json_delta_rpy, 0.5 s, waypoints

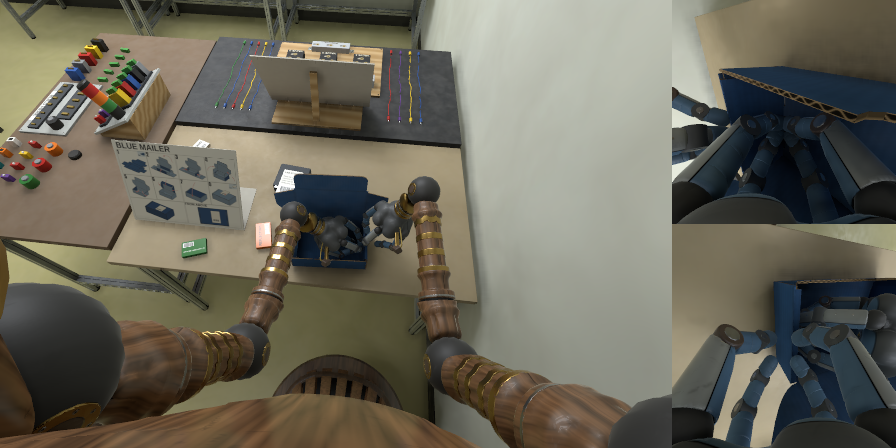R 598 -34 91, -4 37 -93, 63 73 27, 33, tips 0 -27 179, 28 0 178, 0 26 178, -27 0 179. L 587 12 24, 9 -72 -69, -76 40 -51, 0, tips 0 9 177, 9 0 179, 1 -9 179, -9 0 178. Base. Camera 95 10 1020, 49 8 -87, 16 -99 0

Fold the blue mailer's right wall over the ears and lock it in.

{"right": {"position": {"x": -5.6, "y": 4.7, "z": -26.5}, "rotation": {"roll": -2.1, "pitch": -0.1, "yaw": 0.8}, "grip": 0.21, "thumb": {"thumb_x": 0.0, "thumb_y": -0.1, "thumb_z": 0.0}, "index": {"index_x": 4.7, "index_y": -1.4, "index_z": 4.9}, "middle": {"middle_x": -2.4, "middle_y": 7.1, "middle_z": 4.0}, "ring": {"ring_x": -0.4, "ring_y": -0.1, "ring_z": 0.2}}, "left": {"position": {"x": 1.4, "y": 0.8, "z": 0.0}, "rotation": {"roll": 0.4, "pitch": 0.1, "yaw": -0.3}, "thumb": {"thumb_x": 0.0, "thumb_y": -28.8, "thumb_z": -20.8}, "index": {"index_x": -44.5, "index_y": -0.7, "index_z": -37.4}, "middle": {"middle_x": -0.5, "middle_y": 44.0, "middle_z": -37.3}, "ring": {"ring_x": 44.0, "ring_y": 0.4, "ring_z": -36.8}}, "base": {"forward": 0.0, "left": -0.1, "turn_left": 0.0}}
